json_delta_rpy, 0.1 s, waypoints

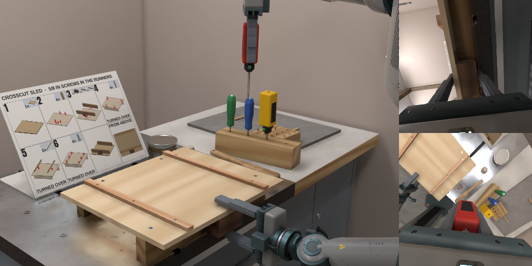R 441 -374 359, -1 0 -100, 15 -99 -1, 42. L 464 -29 43, 85 -53 0, 0 0 -100, 70. Base. Camera 310 1064 624, 18 -93 -32, -98 -19 1

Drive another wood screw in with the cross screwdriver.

{"right": {"position": {"x": -21.9, "y": -90.5, "z": 23.3}, "rotation": {"roll": -0.3, "pitch": -0.1, "yaw": 17.3}, "grip": 0.25}, "left": {"position": {"x": 0.3, "y": 0.6, "z": 0.1}, "rotation": {"roll": 0.3, "pitch": 0.6, "yaw": -0.2}}, "base": {"forward": 0.1, "left": -0.3, "turn_left": 0.0}}
